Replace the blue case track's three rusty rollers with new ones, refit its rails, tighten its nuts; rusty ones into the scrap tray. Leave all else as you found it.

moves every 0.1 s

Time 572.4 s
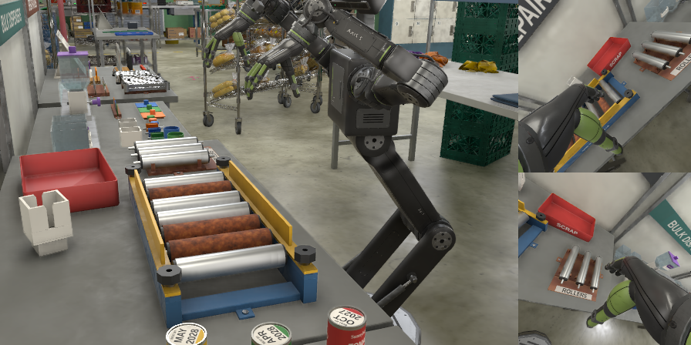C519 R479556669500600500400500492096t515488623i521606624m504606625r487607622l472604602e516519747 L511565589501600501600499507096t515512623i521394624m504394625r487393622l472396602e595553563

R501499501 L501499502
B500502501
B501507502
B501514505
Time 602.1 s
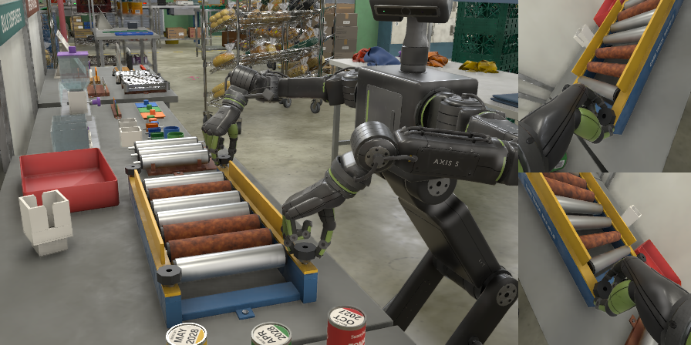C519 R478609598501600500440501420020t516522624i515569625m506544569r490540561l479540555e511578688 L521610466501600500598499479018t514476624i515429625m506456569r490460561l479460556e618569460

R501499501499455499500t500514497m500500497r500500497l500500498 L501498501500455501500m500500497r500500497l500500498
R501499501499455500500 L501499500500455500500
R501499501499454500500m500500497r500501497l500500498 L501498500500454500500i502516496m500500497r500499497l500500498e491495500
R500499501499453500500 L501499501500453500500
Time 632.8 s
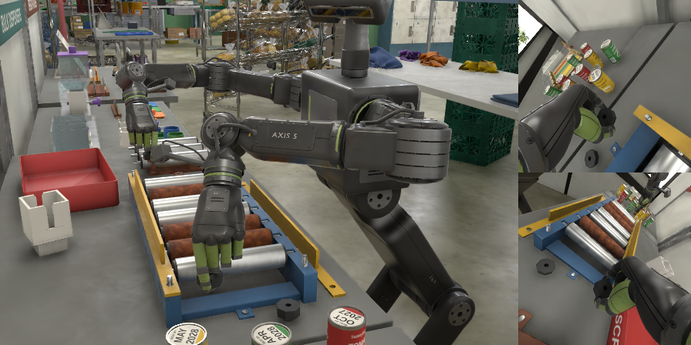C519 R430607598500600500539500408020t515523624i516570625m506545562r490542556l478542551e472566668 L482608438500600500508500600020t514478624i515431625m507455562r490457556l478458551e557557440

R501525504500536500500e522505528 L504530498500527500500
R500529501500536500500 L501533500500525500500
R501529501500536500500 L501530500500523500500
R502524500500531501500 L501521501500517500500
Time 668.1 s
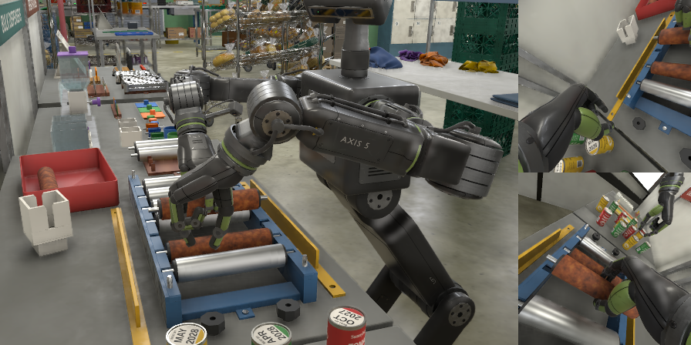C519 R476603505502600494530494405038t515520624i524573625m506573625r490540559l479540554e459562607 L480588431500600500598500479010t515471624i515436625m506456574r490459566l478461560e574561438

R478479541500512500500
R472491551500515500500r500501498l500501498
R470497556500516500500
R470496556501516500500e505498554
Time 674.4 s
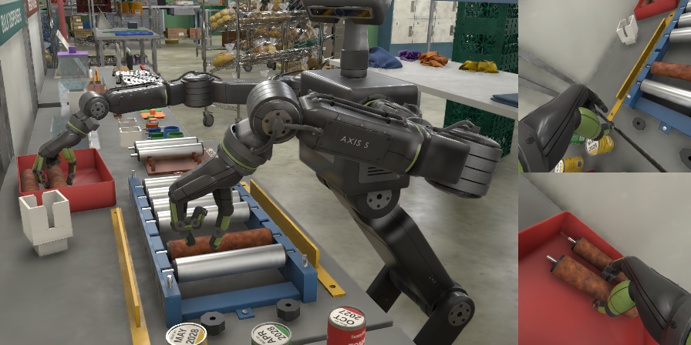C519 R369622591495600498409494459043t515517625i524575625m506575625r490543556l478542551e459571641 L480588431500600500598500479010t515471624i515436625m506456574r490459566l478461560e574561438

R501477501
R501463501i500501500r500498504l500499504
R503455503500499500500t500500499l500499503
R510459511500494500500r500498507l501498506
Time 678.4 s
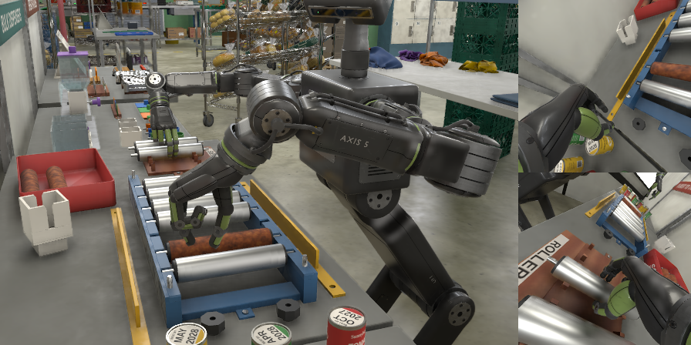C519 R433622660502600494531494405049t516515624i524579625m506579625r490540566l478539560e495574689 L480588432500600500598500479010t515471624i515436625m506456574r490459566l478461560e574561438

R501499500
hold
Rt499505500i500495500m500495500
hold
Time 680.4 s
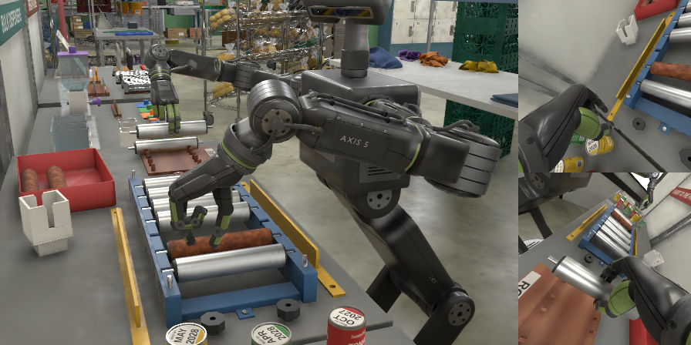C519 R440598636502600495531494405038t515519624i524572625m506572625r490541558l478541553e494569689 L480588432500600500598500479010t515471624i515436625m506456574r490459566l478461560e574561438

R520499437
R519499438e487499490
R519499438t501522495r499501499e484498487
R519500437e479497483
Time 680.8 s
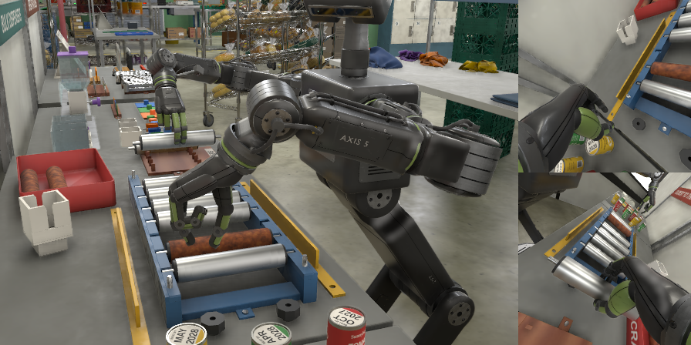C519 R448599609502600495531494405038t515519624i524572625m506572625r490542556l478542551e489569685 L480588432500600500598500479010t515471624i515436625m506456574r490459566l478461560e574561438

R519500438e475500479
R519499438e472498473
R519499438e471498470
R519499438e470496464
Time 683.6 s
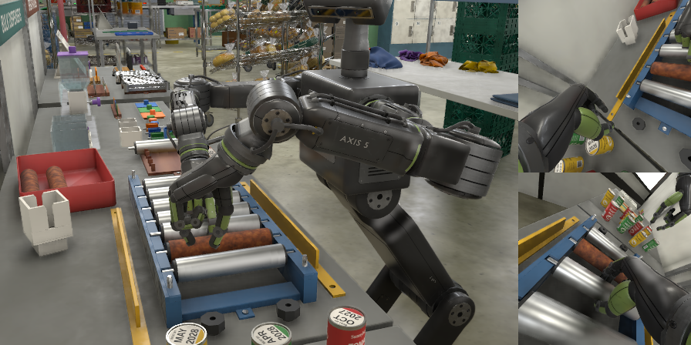C519 R477616504502600493531493405038t514518624i524571625m506571625r489542556l478542551e459569605 L480588432500600500598500479010t515471624i515436625m506456574r490459566l478461560e574561438

Ri499491498m500491498r500501500
hold
R501499500
R501501500t501517497i499494499m500494498
R501500500t500506499i500498499m500498499
R501499500t500499500i500501500m500501500
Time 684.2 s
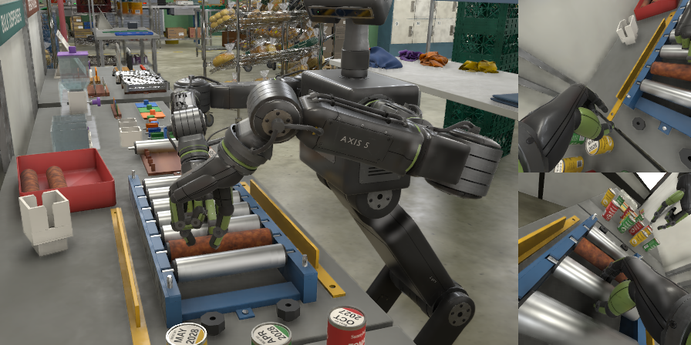C519 R478616504502600494531493405039t515517624i523571625m506571625r490543556l478542551e459569604 L480588431500600500598500479010t515471624i515436625m506456574r490459566l478461560e574561438

R501498500t500497500i500503500m500503500
R501495501t500497500i500505500m500505500
R501486502t500498500
R501477500i500503500
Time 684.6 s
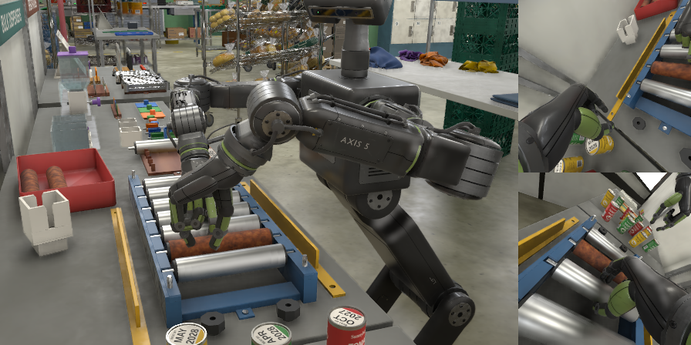C519 R478614503502600494531493405048t514513624i524575625m506575625r490543556l478542551e459568604 L480588431500600500598500479010t515471624i515436625m506456574r490459566l478461560e574561438

R503468492t500501500i500502500m500503500r500499502l500499501e504481489
R507466482i500502500r500498503l501498503
R511482468t500502500r501497504l501497504
R514503459r500499506l501499505
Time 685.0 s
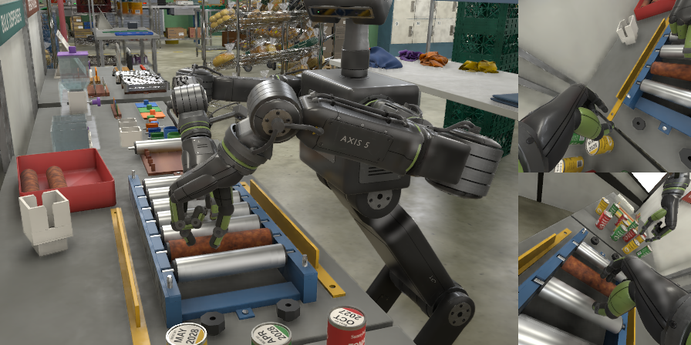C519 R480603495502600494531493405049t514514624i524578625m506578625r490541559l478540554e462562596 L480588431500600500598500479010t515471624i515436625m506456574r490459566l478461560e574561438

R511522469r500500504
R505532486500501501500r500500503l501500503e506516485
R501529498r500500502l500500502e502513495
R501519502r500500502l500500502e501509498
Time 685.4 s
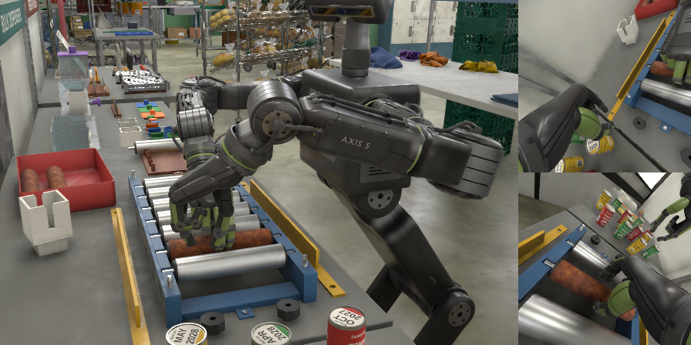C519 R483614486502600494530494405049t515515624i524578625m506578625r490540564l479539558e465567587 L480588431500600500598500479010t515471624i515436625m506456574r490459566l478461560e574561438

R501510503r500500502e501506497
R501502501t501501500
hold
hold
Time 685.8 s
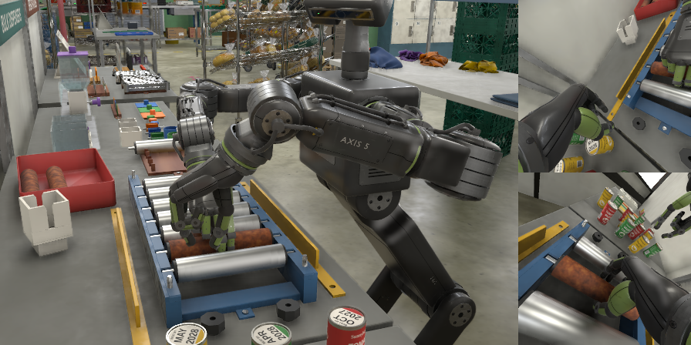C519 R483617486502600494530494405048t515515624i524578625m506578625r490540566l478539559e465568587 L480588431500600500598500479010t515471624i515436625m506456574r490459566l478461560e574562438

Rt500504500i500497501m500497501
Rt500505500i500496500m500496500
R501499502t500501500i500496500m500495500
Rt500499500i500495500m500495500
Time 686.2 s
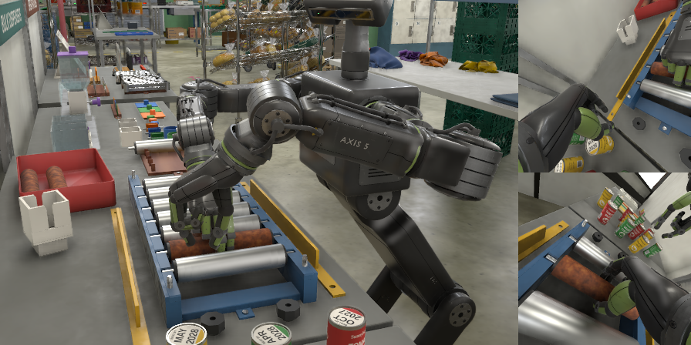C519 R483617486502600494530494405043t515516625i524574625m506574625r490540566l478539559e465568587 L480588431500600500598500479010t515471624i515436625m506456574r490459566l478461560e574562438

Rt500499500i500496500m500495500
Ri500496500m500495500
Ri500495500m500501500
Ri500495500
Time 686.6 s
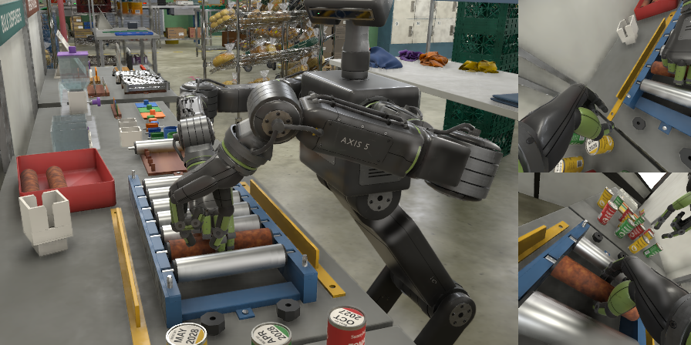C519 R483617486502600494530494405041t515514625i524570625m506571626r490540566l478539559e465568587 L480588431500600500598500479010t515471624i515436625m506456574r490459566l478461560e574562438

Rt500505500i500499500m500498500
Rt501514498i499496499m500493498r500500498l500500499
Rt501522496i499492498m500489497r500500497l501500497
Rt502524495i499490497m500489496
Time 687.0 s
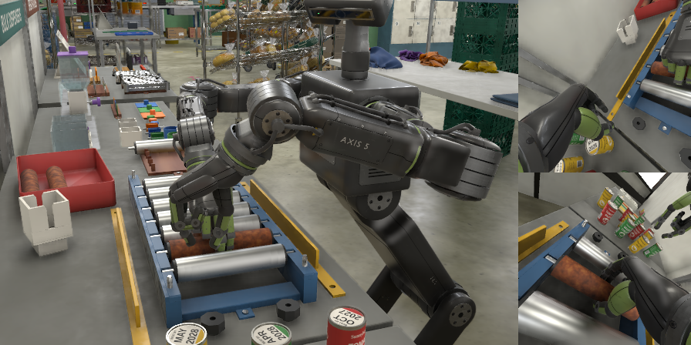C519 R483617486502600494530494405039t515517624i524570626m506570625r490540564l478539558e465568587 L480588431500600500598500479010t515471624i515436625m506456574r490459566l478461560e574562438

R501498501t502524495i499488497m499488496r500500497
R501492501r500500497l501500498
R501483501m499488496l500500498
R501469501r500500497l500500498
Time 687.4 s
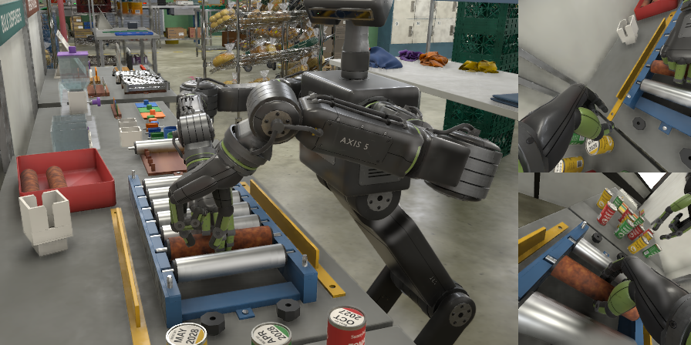C519 R483614486502600494530494405038t515517624i524570625m506570625r490540561l479539555e465567587 L480588431500600500598500479010t515471624i515436625m506456574r490459566l478461560e574562438

R500457503l500500498
R495456512500502500500e499476507
R488462525500506500500r500501498l500501498e493476522
R480476540501510499500e488482538
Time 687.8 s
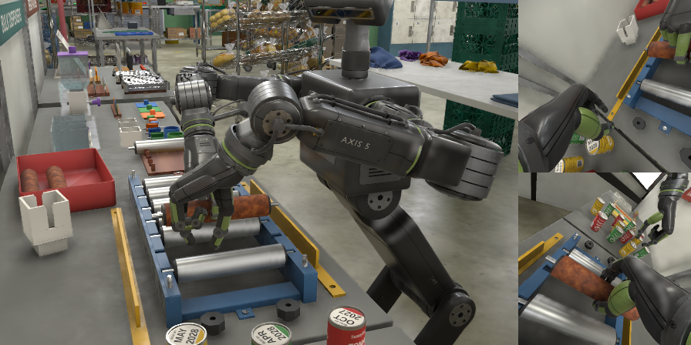C519 R480598491501600494527494404038t515517624i524569625m506569625r490540558l479540553e464558592 L480588431500600500598500479010t515471624i515436625m506456574r490459566l478461560e574561438

R474489552501513499500e486489549
R472497557502514499500r499501499l500501499e488494555
R472497557502514499500e493493555
R473497557502514500500e497495554
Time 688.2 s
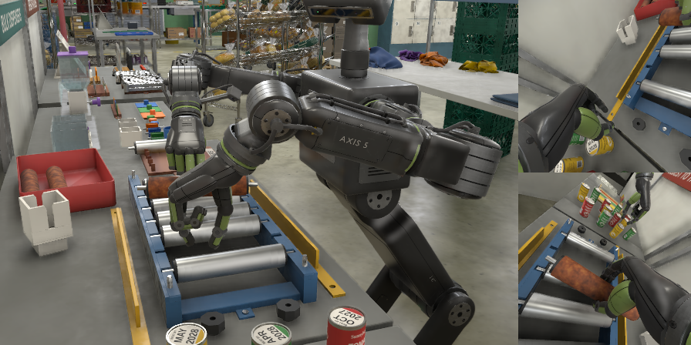C519 R468596514502600496507495400038t515517624i524569625m506569625r490542557l478541552e459554616 L480588432500600500598500479010t515471624i515436625m506456574r490459566l478461560e574561438

R473496556502513500500t501524495r500501499l500501499e501496553
R473496556502513499500e504500551
R472497557502514499500e508501551
R471497556501514499500e511501548
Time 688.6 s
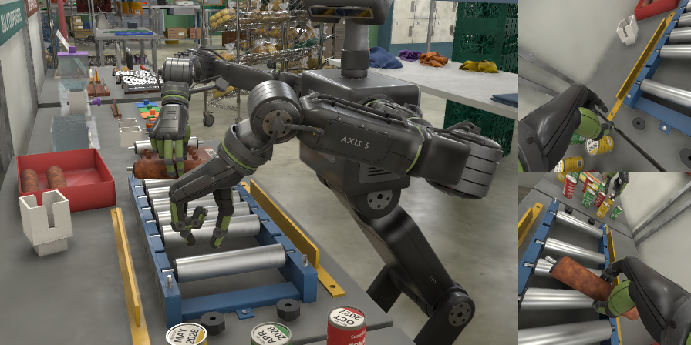C519 R457595538502600497486497401038t515517624i524569625m506569625r490542556l478542551e461554640 L480588431500600500598500479010t515471624i515436625m506456574r490459566l478461560e574561438

R469497555502514500500e513502544
R467497552502515500500e514504539
R464499550502516499500e515504535
R460499547502518499500e513503527
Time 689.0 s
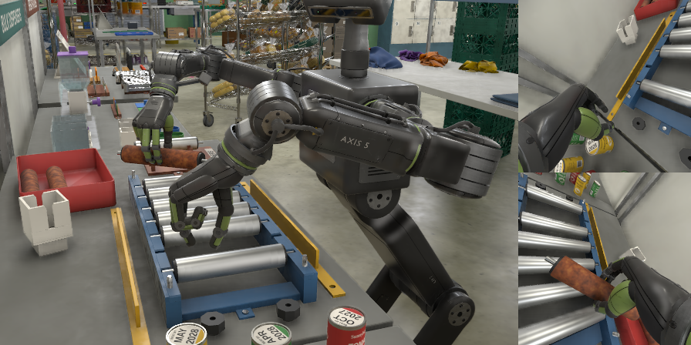C519 R442595561502600498464499407038t515517624i524569625m506569625r490542556l478542551e468555658 L480588431500600500598500479010t515471624i515436625m506456574r490459566l478461560e574561438

R456500543502518499500e510502519
R452501540502519500500e506502511
R449502536503520500500e503501505
R447503532503521500500e497500495
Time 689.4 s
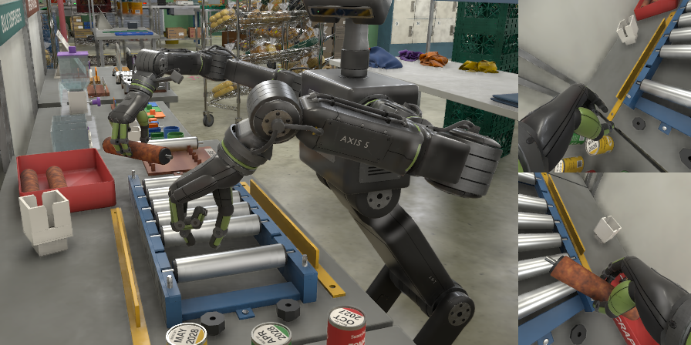C519 R424596576503600500442502418038t515517624i524569625m506569625r490542556l478542551e471556664 L480588431500600500598500479010t515471624i515436625m506456574r490459566l478461560e574561438

R445503528502521500500e494500490
R444503526502521500500e491499484
R445503525502521500500e489498479
R449505523503520500500
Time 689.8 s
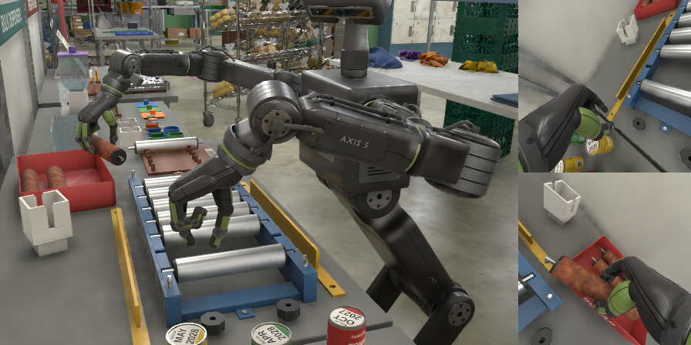C519 R397598590506600502418506444038t515517624i524569625m506570625r490542556l478542551e468556658 L480588431500600500598500479010t515471624i515436625m506456574r490459566l478461560e574561438

R456508520502518500500
R472512513501511501500
R488515505501504501500
R499511500
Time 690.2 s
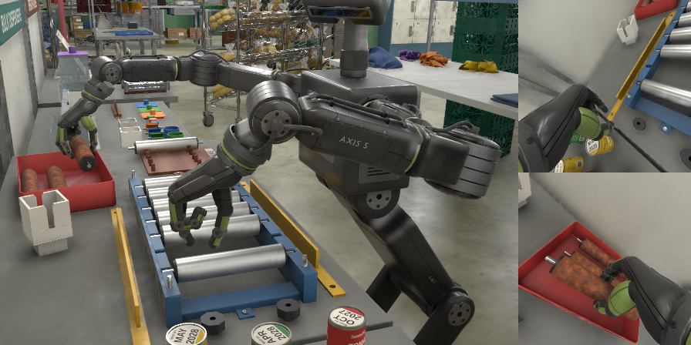C519 R384604597507600503409507459038t515517624i524569625m506570625r490542556l478542551e464559652 L480588431500600500598500479010t515471624i515436625m506456574r490459566l478461560e574561438

R501503499
hold
hold
R496505500
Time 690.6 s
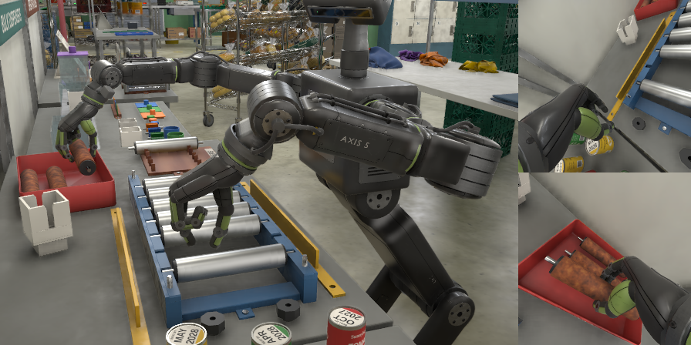C519 R384606596506600503409507459038t515517624i524569625m506570625r490542556l478542551e464559652 L480588431500600500598500479010t515471624i515436625m506456574r490459566l478461560e574561438

R492513500
R494524501
R498529501
R501526501e499511499
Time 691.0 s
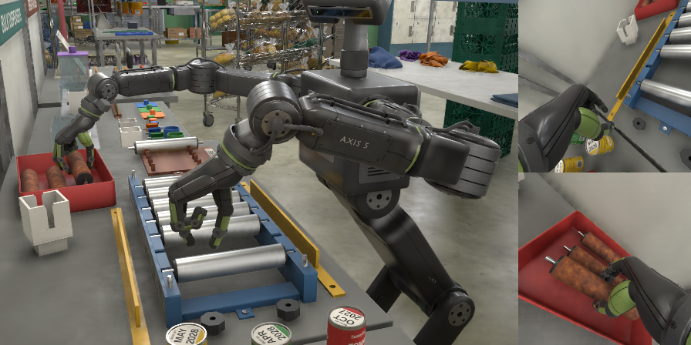C519 R381616596507600503409507459038t515517624i524569625m506570625r490542556l478542551e462564649 L480588431500600500598500479010t515471624i515436625m506456574r490459566l478461560e574561438

R502517501e500504499
R502511501
R501509501
R500503500
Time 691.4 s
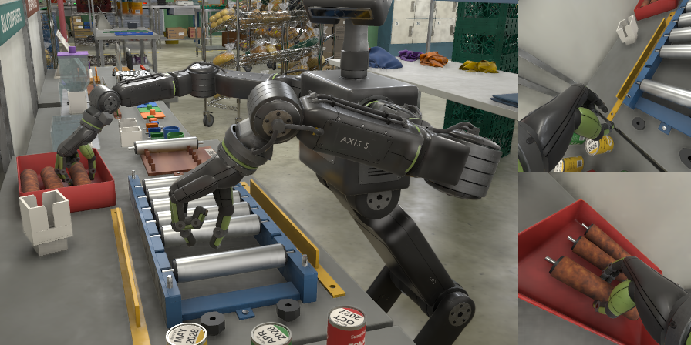C519 R381622596506600503409507459038t515517624i524569625m506569625r490542556l478542551e462566649 L480588431500600500598500479010t515471624i515436625m506456574r490459566l478461560e574562438

R501500501
hold
hold
Rt503524495m500489497r500501500
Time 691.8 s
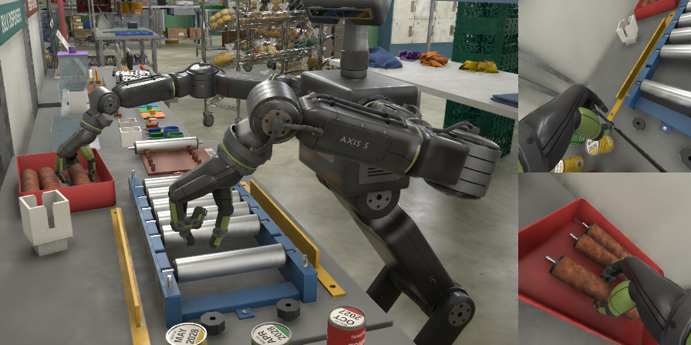C519 R381623596506600503409507459038t515517624i524569625m506569625r490542556l478542551e462566650 L480588431500600500598500479010t515471624i515436625m506456574r490459566l478461560e574562438

hold
hold
R501497501
hold
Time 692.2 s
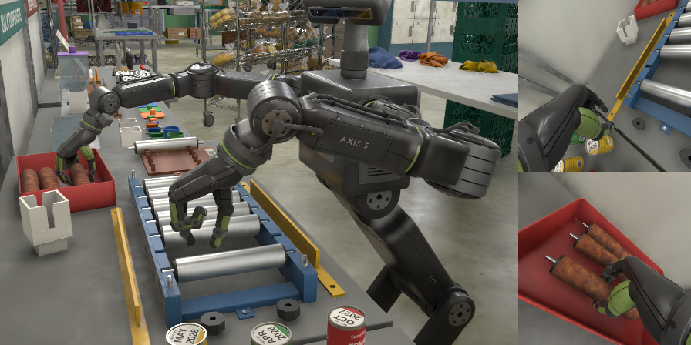C519 R381623596506600503409507459038t515517625i524569625m507570626r490543556l478542551e462566650 L480588431500600500598500479010t515471624i515436625m506456574r490459566l478461560e574562438

hold
R501498501t501512498i499494498m500494498
Rt499500500i500499500m500499500
R501496501t500498500i500502500m500502500
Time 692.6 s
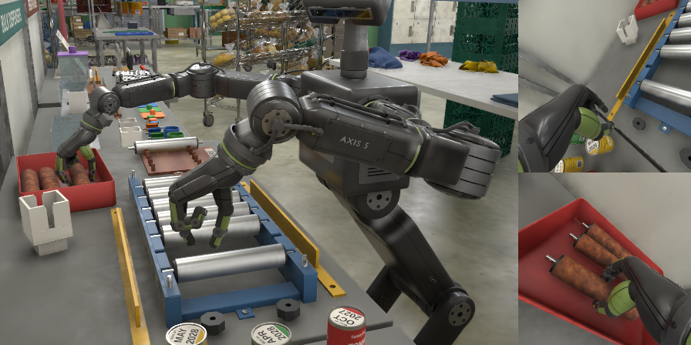C519 R381623596506600503409507459040t515515625i524570625m507570626r490543556l478542551e462566650 L480588431500600500598500479010t515471624i515436625m506456574r490459566l478461560e574562438

R502493501t500496500i500504500m500504500
R502486501t500496500i500509500m500510500r500499502l500499501
R501477501t500497500m500508500r500500504l501497503
R500464501t500502500i500505500r500499504l500499504
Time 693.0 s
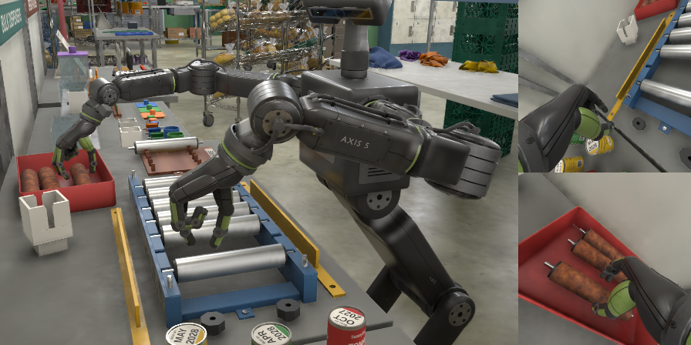C519 R381617596506600503409507459052t515511625i524578626m507578626r490542558l478541552e463564650 L480588431500600500598500479010t515471624i515436625m506456574r490459566l478461560e574562438

R502454503500499500500i500501500m500500499r500497504l500499503
R508459512499494500500r500497504l501499506
R514472524498488500500r500499504
R520486538498482500500r500501504e516500534
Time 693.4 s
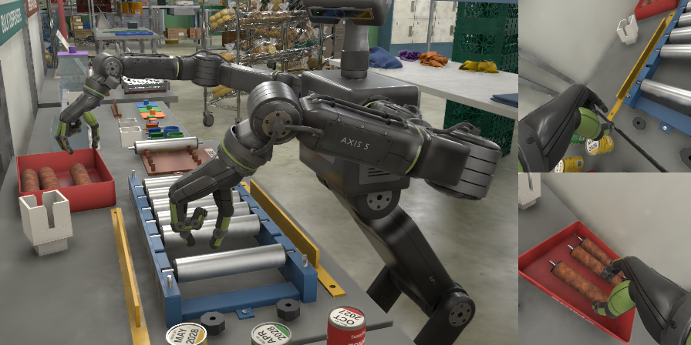C519 R385600603505600502415506448049t516514625i524579626m507578625r490540564l479539559e465559655 L480588431500600500598500479010t515471624i515436625m506456574r490459566l478461560e574561438

R524495546498478501500r500500502
R526499549497476501500r500500502
R527500549497476500500
R527500548498476500500
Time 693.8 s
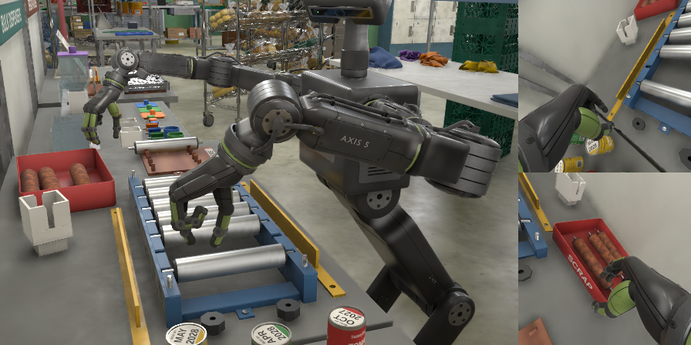C519 R396600623503600501438502422049t516514625i524579626m507578625r490540566l479539559e475563671 L480588432500600500598500479010t515471624i515436625m506456574r490459566l478461560e574561438

R527499547498476500500
R527499548497476500500
R527499548497476500500
R527500549498475500500
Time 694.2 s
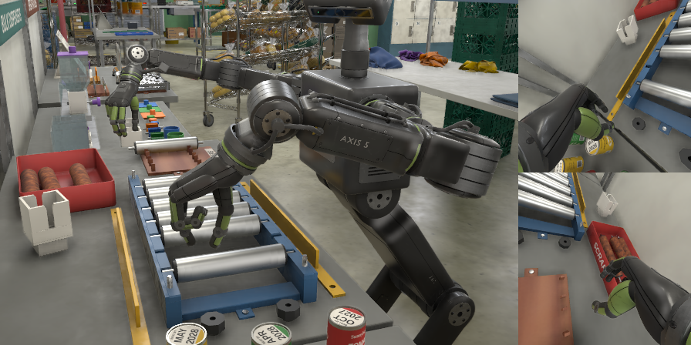C519 R408600644502600498469499405049t516514625i524579626m507578625r490540566l479539559e483566680 L480588432500600500598500479010t515471624i515436625m506456574r490459566l478461560e574561438

R526500549498475500500e506499505
R526500548498476500500e503497503
R526499548498476500500
R527499547498475500500
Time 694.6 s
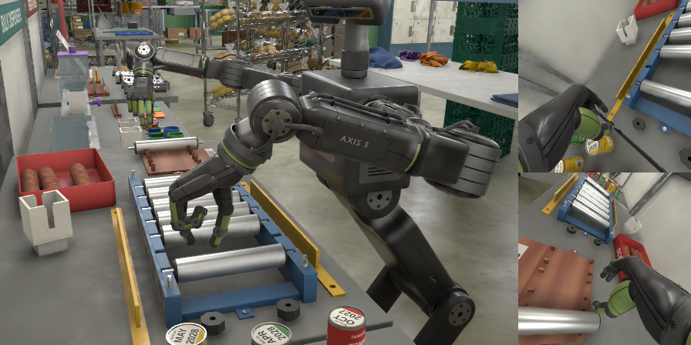C519 R417600662501600496500496400049t516514625i524579626m507578625r490540566l479539559e485566682 L480588432500600500598500479010t515471624i515436625m506456574r490459566l478461560e574561438

R525501545498476500500
R520508536499481500500e494497494
R516515526500487500500e497493498
R510519515500493499500e499495498
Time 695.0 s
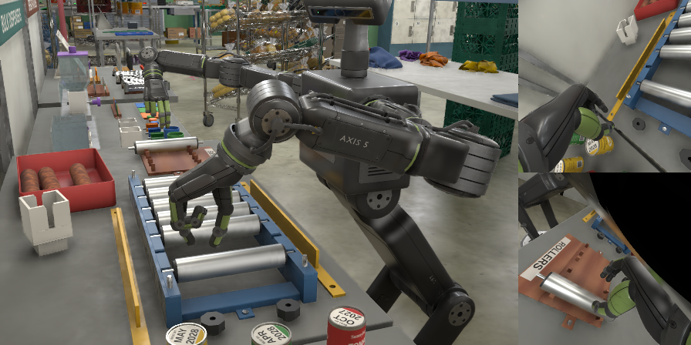C519 R426604677501600494528494404049t516514625i524579626m507578625r490540566l479539559e484564681 L480588432500600500598500479010t515471624i515436625m506456574r490459566l478461560e574561438

R505519507
R502512502
R501504500
hold
R501499500
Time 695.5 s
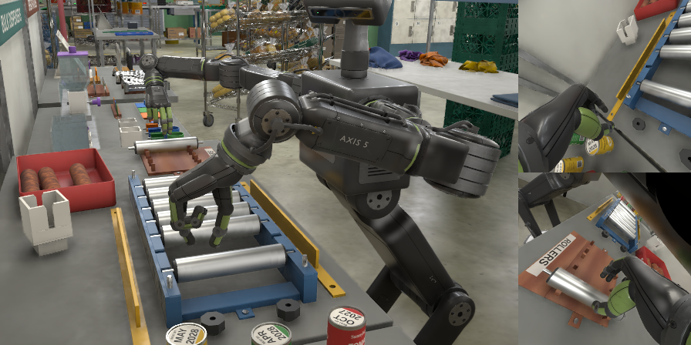C519 R427609679502600494530493405049t516514625i524579626m507578625r490540566l479539559e484565681 L480588432500600500598500479010t515471624i515436625m506456574r490459566l478461560e574561438

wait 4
R501499499
hold
hold
hold
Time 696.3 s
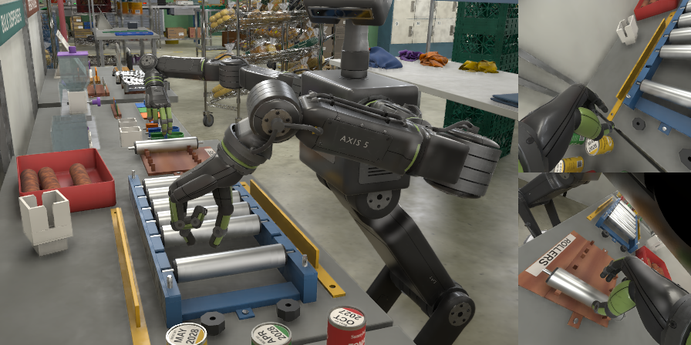C519 R427609679502600494530494405049t516514625i524579626m507578625r490540566l479539559e484565681 L480588432500600500598500479010t515471624i515436625m506456574r490459566l478461560e574561438

R502507501
R502515501
R502521501
R501522501
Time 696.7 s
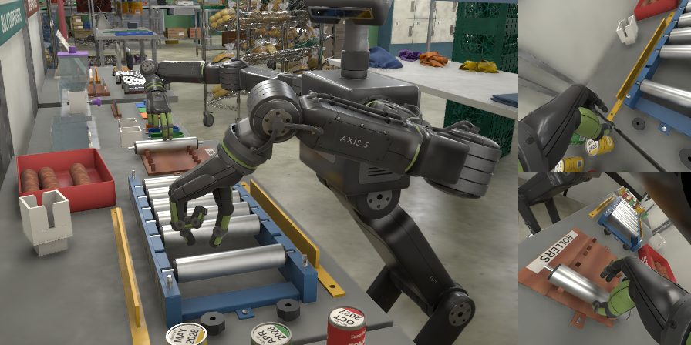C519 R427614679502600494530494405049t516514625i524579626m507578625r490540566l479539559e484567681 L480588432500600500598500479010t515471624i515436625m506456574r490459566l478461560e574561438

R501519500
R501514500
R502507500
hold
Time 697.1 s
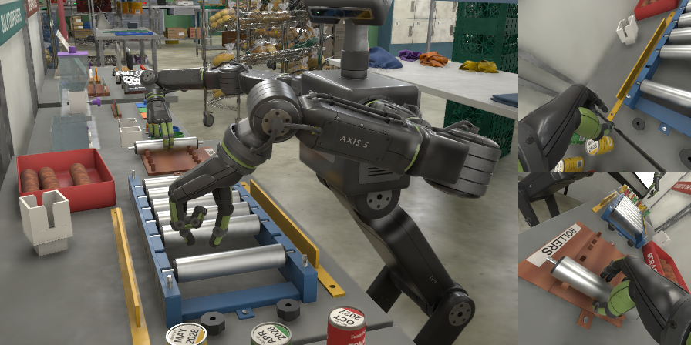C519 R427622679503600494530493405049t516514625i524579626m507578625r490540566l479539559e484570681 L480588432500600500598500479010t515471624i515436625m506456574r490459566l478461560e574561438

hold
hold
Rt499505500i500495500m500495500
hold
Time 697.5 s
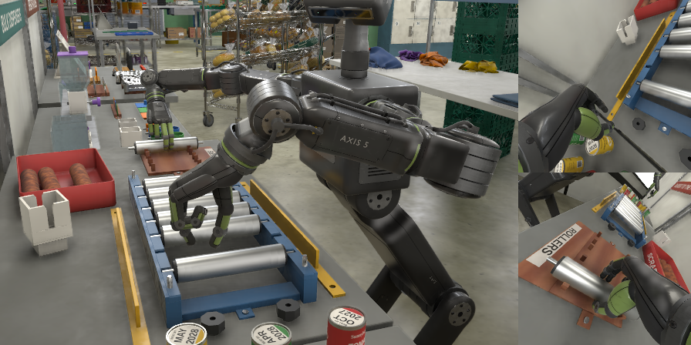C519 R427622679502600494530494405045t515516625i524576626m507576625r490540566l479539559e484570681 L480588432500600500598500479010t515471624i515436625m506456574r490459566l478461560e574561438

Ri500495500
Rt500499500i500494500m500495500
Rt500499500i500494500
Rt500504500i500498500m499499500
